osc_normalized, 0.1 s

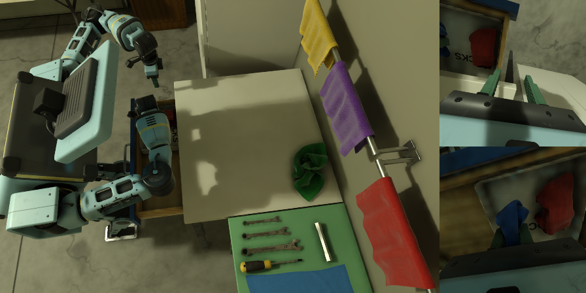R 394 119 83, 0 0 -100, 4 100 0, 23. L 419 331 180, 0 1 -100, 4 100 1, 50. Base. Camera 566 -549 1212, 6 44 -90, 99 -16 -1

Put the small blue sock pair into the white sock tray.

[0.000, 0.004, -0.055, 0.000, 0.000, 0.000, 0.60, 0.000, 0.000, 0.000, 0.000, 0.000, 0.000, 0.08, 0.000, 0.000, 0.000]
